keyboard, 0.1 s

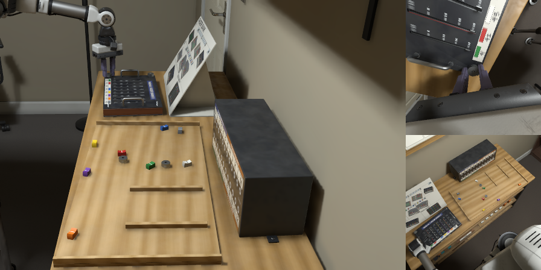R -350 611 1748, -1 100 0, -77 -1 -64, 23. Base. Camera 1462, 2 45 89, 100 -5 0

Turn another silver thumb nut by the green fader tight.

> e12 x23
